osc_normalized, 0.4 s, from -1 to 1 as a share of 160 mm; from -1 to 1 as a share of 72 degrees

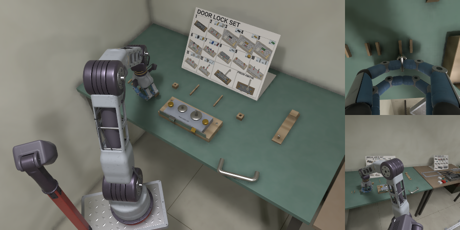R 772 -137 28, 0 0 -100, -77 -64 0, 2, tips 18 -9 130, 18 9 130, -18 5 129, -18 -5 128. Base. Camera -295 -185 1143, 64 -3 -77, -17 -98 -10

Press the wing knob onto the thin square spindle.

[-0.018, 0.013, 0.307, 0.003, 0.000, 0.007, 1.00, 0.000, 0.000, 0.000, 0.000, 0.000, 0.000, 0.000, 0.000, 0.000, 0.000, 0.000, 0.000, 0.000, 0.000, 0.000]
